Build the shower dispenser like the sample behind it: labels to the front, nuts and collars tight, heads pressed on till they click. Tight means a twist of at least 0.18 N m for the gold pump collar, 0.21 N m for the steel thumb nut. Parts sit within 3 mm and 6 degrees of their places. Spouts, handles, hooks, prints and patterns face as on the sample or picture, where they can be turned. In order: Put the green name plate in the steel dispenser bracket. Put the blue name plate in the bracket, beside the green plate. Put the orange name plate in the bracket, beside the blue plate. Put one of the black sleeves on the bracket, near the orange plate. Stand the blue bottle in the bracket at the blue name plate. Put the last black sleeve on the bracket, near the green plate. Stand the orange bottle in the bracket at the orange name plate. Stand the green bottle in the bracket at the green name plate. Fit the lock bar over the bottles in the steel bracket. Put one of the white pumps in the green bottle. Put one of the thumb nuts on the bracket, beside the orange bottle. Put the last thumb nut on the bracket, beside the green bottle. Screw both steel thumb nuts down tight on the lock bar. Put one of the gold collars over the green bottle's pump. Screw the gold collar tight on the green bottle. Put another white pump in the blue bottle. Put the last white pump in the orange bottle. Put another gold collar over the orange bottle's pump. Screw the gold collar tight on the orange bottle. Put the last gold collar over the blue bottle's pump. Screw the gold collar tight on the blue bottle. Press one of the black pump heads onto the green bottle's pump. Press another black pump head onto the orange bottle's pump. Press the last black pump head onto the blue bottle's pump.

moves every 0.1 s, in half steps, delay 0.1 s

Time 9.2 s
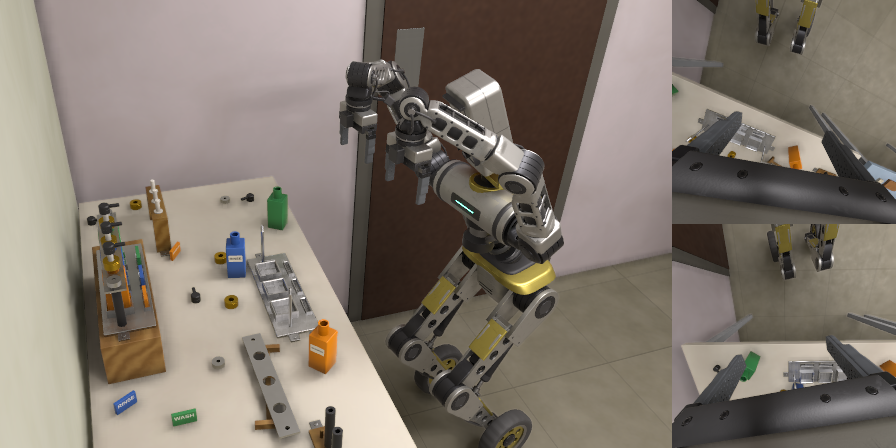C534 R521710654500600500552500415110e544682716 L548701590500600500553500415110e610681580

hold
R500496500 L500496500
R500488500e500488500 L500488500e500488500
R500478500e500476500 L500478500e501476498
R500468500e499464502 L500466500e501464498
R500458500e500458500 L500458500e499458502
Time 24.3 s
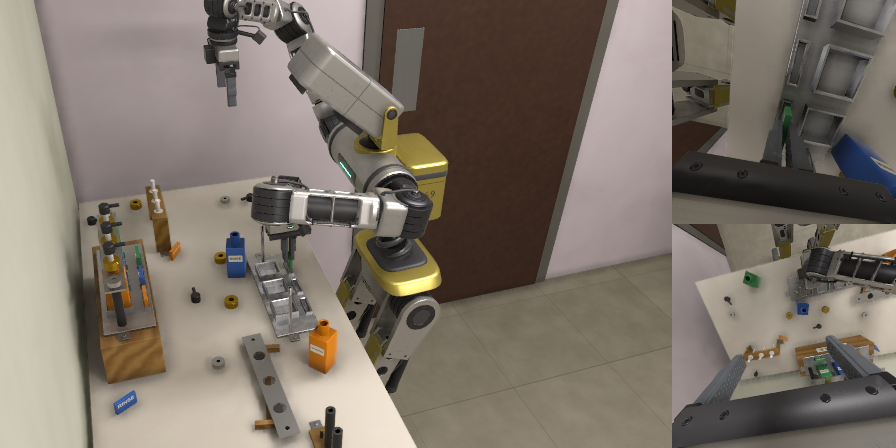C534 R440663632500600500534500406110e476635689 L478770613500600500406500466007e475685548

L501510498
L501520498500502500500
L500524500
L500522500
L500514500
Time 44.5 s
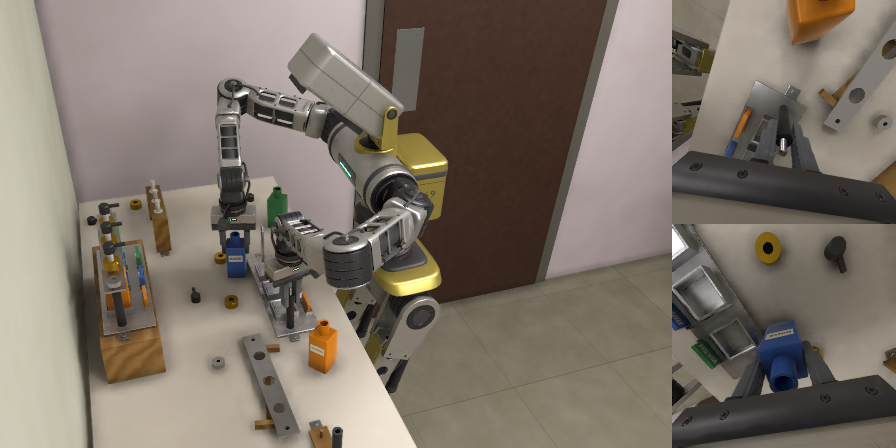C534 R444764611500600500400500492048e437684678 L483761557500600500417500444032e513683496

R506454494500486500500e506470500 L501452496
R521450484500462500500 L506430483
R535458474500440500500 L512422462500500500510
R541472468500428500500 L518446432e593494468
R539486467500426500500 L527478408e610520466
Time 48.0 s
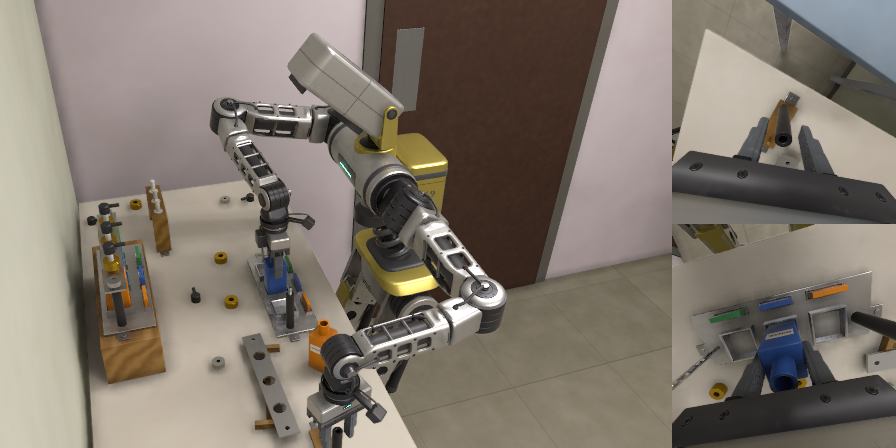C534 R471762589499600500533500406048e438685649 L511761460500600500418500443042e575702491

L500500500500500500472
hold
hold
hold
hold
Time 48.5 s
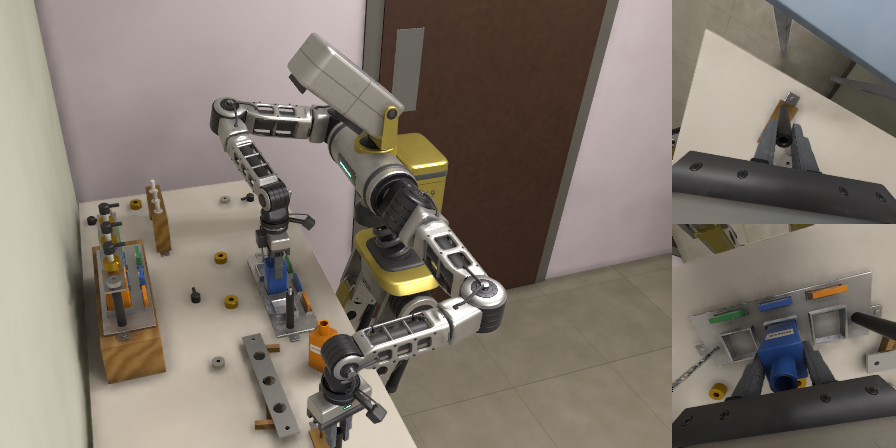C534 R471762589499600500533500406048e438685649 L511761460500600500418500443019e575702491

L500500500500500500494
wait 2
R500500500500500500512
R500496500 L500496500
R500478500 L500474500
R500452500 L499450504
R499424502 L494428521
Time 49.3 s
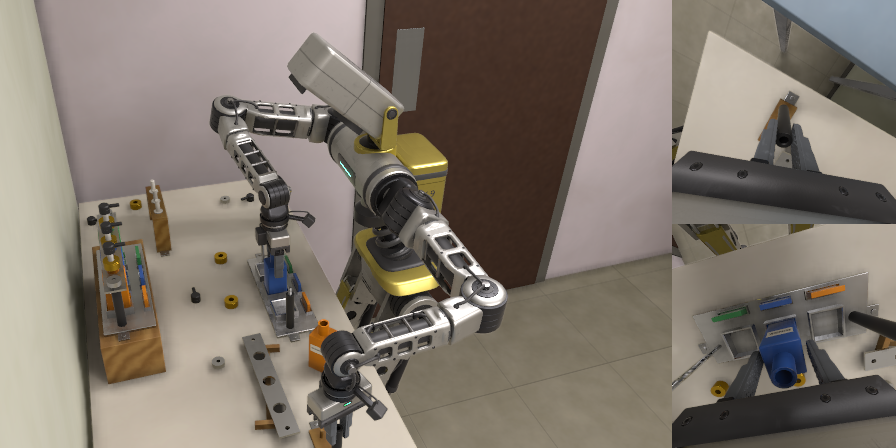C534 R471757589499600500533500406060e438683650 L511756460500600500418500443019e576702491

R495406507500502500500 L486420546500502500500
R487414531500506500500 L475438574500504500500
R474436561500512500500 L470462595501506498500
R463466584500518500500e504482601 L466476605
R459490596501520498500e508496613 L466478607502504501500
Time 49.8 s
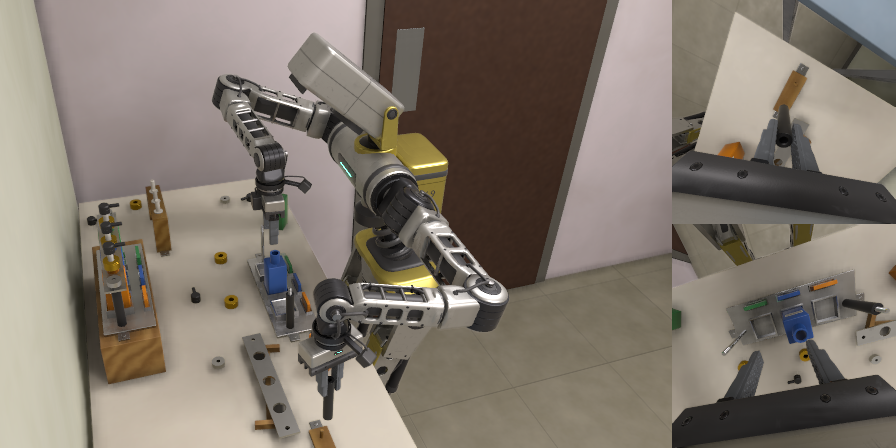C534 R466738601499600499525499403060e439673667 L504741480500600499416500446019e574700491

R458500599501522498500 L466478605502506501500
R458500600502522501500 L466478605502506501500
R456500599502520501500 L466480607502506501500
R456500599502520501500 L466480607
R458500599500522500500 L466480607502504501500e433452491
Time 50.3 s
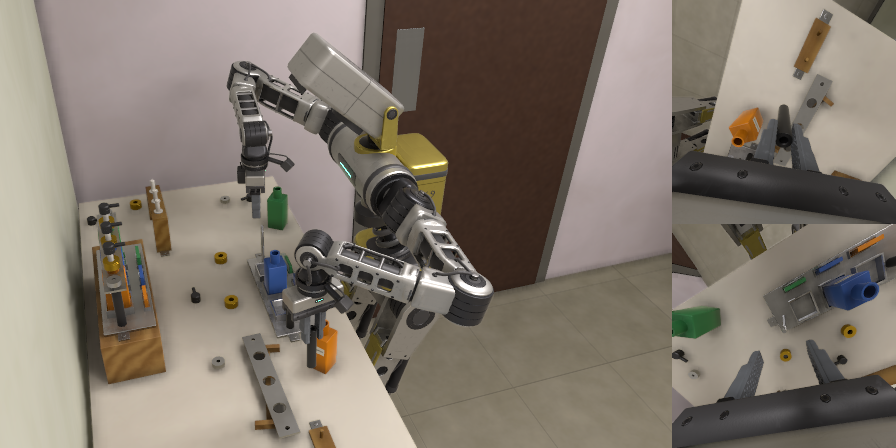C534 R455738627500600500506500400060e446679699 L495736508500600499414500450019e563693487

R458500599500522500500 L466478607502506501500e425444494
R457502601503520499500 L466476605500506500500e417438500
R455500601502520501500 L466478605502506501500e409438510
R456500599502522501500 L466478607502506501500e404438518
R460502594502522501500 L466478607e400438530
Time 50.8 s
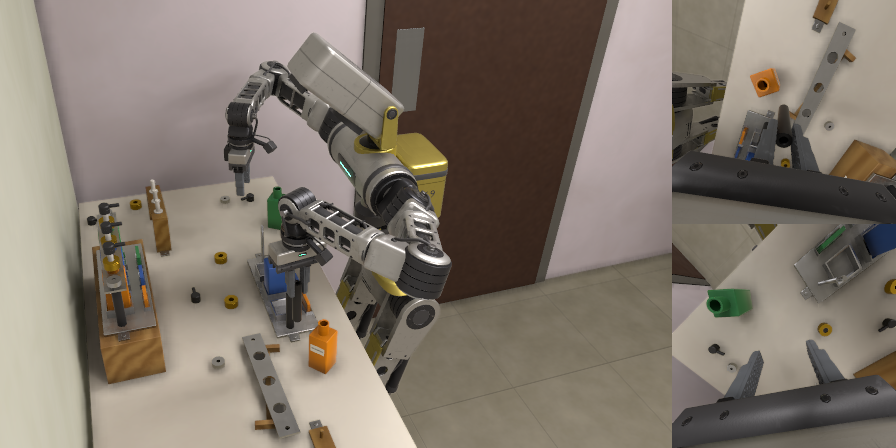C534 R443738654500600500486500401060e464688723 L487730537500600499411500454019e540677489

R468514571500516500500 L466478607502504501500e398442540
R480524544500508500500 L466478607502506501500e401444551
R491518520502504501500 L466478607502506501500e404448561
L464478606502506501500e409454569
L464478606502506501500e415460576
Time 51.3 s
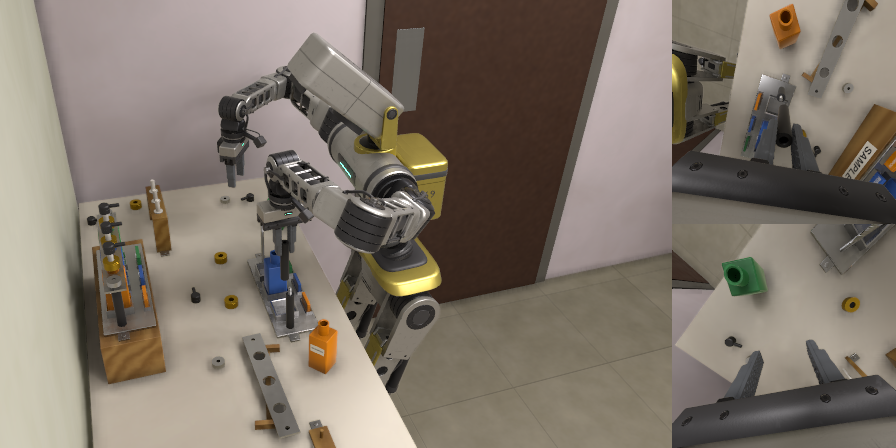C534 R438742665500600500478500403060e472693729 L478724565500600499409500459019e514662503

L464478606502504501500e421466582
L466478607502504501500e430470587
L466478607502506501500e438476590
L466478607502506501500e445482593
L468478605502506501500e453488596
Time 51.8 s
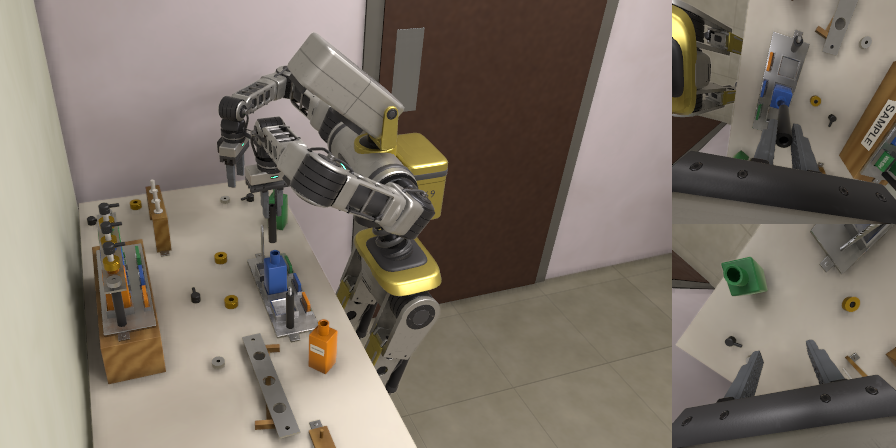C534 R438742665500600500478500403060e472693729 L469718594500600500407500463019e495655527

L466480605e458494598
R500500500 L468488601500504500500e463500597
L472518590500504500500e467512586
L476546572501504503500e470524570
L484558543e477526541
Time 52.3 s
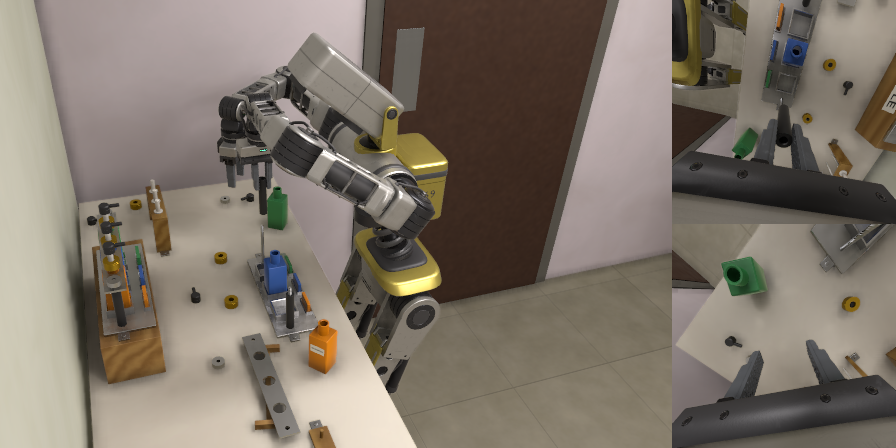C534 R438742665500600500478500403060e472693729 L461720619500600499406500467019e485656552

L494554517502502501500e483522517
L499532504
hold
hold
L499500497
hold
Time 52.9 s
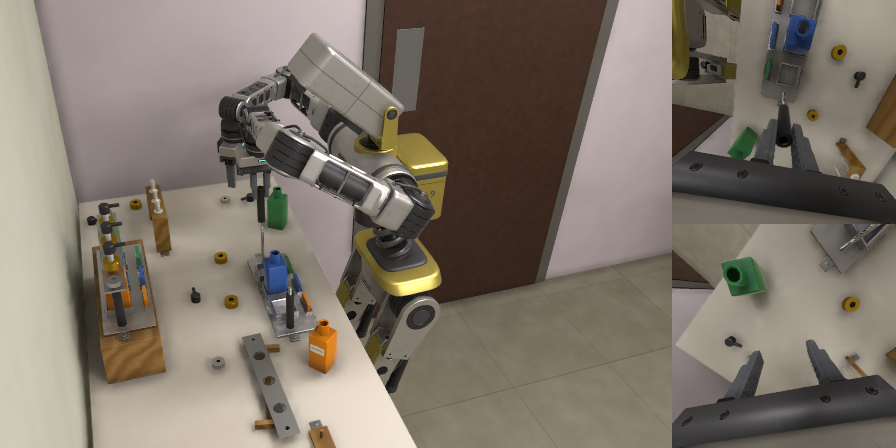C534 R438742665500600500478500403060e472693729 L460727621500600500405500467019e483659554

hold
L501510498
L503520497
L503524499
L501528498
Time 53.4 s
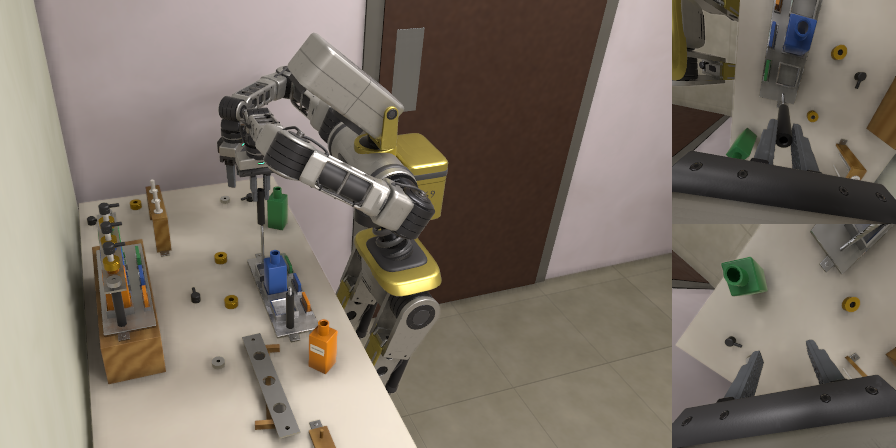C534 R438742665500600500478500403060e472693729 L460730621500600500405500467019e482661553

L500546500
L498566499
L500580500e485528512
L500582500
L498580499
